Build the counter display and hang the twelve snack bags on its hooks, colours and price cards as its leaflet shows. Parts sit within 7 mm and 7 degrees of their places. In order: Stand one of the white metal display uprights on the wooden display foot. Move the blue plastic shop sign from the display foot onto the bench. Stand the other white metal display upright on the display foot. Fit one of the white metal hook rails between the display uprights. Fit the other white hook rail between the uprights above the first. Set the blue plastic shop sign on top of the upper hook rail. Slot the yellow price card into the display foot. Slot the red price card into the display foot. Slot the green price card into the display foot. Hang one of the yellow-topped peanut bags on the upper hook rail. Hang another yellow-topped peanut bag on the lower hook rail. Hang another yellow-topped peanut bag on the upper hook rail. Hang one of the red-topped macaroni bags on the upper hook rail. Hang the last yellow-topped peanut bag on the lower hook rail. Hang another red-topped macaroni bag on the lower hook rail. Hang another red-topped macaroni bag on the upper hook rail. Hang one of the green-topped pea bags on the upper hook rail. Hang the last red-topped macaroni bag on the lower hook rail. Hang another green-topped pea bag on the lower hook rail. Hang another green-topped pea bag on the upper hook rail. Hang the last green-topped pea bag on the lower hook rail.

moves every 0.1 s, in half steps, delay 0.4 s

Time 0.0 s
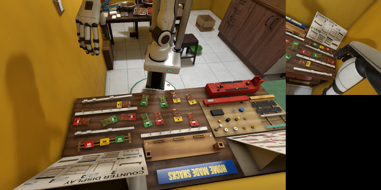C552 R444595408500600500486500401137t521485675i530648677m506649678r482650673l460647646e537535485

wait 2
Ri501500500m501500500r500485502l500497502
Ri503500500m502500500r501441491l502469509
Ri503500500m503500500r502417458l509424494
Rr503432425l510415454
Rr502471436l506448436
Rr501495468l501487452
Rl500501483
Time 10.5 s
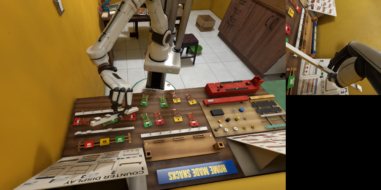C552 R474633324491569428589473463009t521551676i534581678m509581678r486560579l469559573e505546450

R550474457468482513500
R549474458468482513500t502512497r500501500
R547476460468484513500
R544478462468486513500
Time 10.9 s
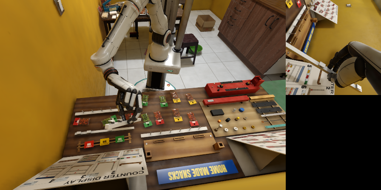C552 R487625311498550413596478485009t521551676i534581678m509581678r486560579l469559573e506548446

R544484465468486513500
R543488467467488514500
R537498469468490513500
R528514477473492509500
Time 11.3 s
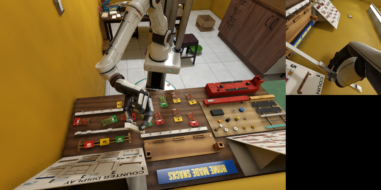C552 R498619301505528404599486501009t521550677i534581678m509581678r486561580l469559573e507551440

R515528487481496506500
R507522496490498504500
hold
hold
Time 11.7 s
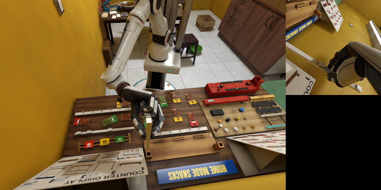C552 R507616293512506401599497512009t521550677i534581678m509581678r486561580l469559573e507555433

hold
hold
hold
hold
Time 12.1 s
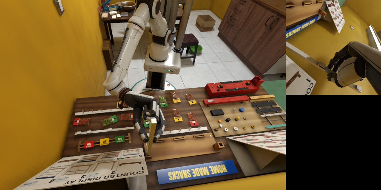C552 R509620292513499401599500513009t521550677i534581678m509581678r486561580l469559573e505559429

R500498503
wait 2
R500506503500496500500
R498514504499492501500
R497514503
R499508501500498500500
R500504500500492500500
R499504501500488500500
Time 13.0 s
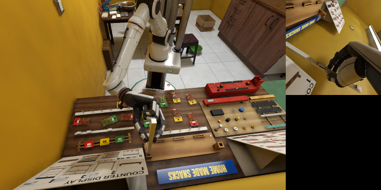C552 R509620292514500401599500514009t521550677i534581678m509581678r486561580l469559573e505559429

R501504501500506500500
R506504503500522500500
R504504504500504500500
R497506503501482499500
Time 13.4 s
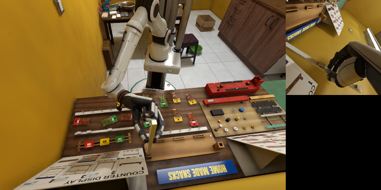C552 R509623292519499402598501519009t521550677i534581678m509581678r486561580l469559573e503562426

R496506501501494499500
R503508503500516500500
R507508505501512501500t505512497
R501510504503496500500
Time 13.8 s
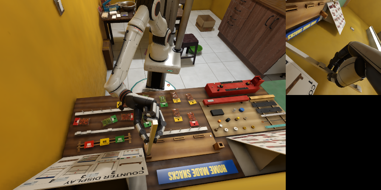C552 R509623292515499401599501515009t520550677i534581678m509581678r486561580l469559573e504561427

R497512503
hold
hold
hold
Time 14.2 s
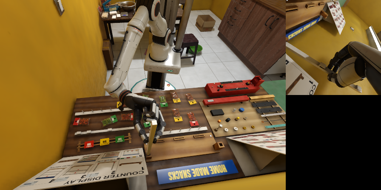C552 R509623292514499401599501514010t519550677i534580678m509581678r486561580l469559573e505561428

R500498503
R500492503
R501486504
R501482504
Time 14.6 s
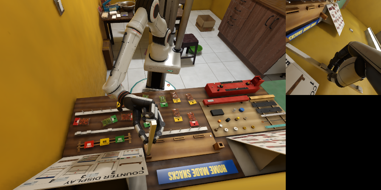C552 R509624292516499401599500516010t520550677i534580678m509581678r486561580l469559573e504562427

hold
hold
hold
hold
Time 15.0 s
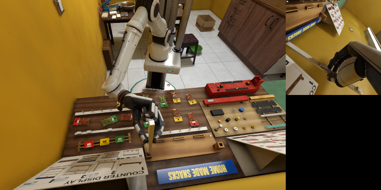C552 R509623292516500401599500516010t521550677i534581678m509581677r486561580l469559573e504561427

R501502501498500504500
R501506501497502506500
R501510501498502504500
R501508501
R500504500500492500500
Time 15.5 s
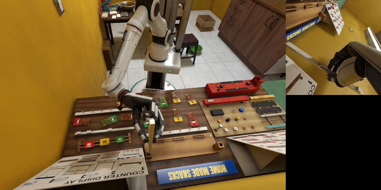C552 R509622292516500401599501516010t521550677i534581678m509580677r486561580l469559573e504561428

R497504500500488500500
R499504501500506500500
R506504503500520500500
R504504504500504500500t504513496m499495498
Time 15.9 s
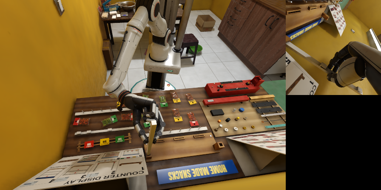C552 R509624292516499401599503516010t521550677i534581678m509581677r486561580l469559573e504561427

R497506503501484499500
R496506501501494499500
R503508503501514501500
R507510505501510501500
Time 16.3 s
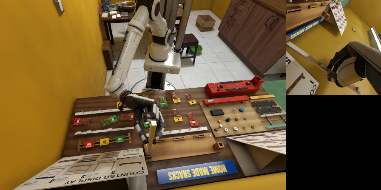C552 R509624292513498401599503513010t521550677i534581678m509580677r486561580l469559573e505560428

R501512504503498500500
R497512503501494499500
hold
hold
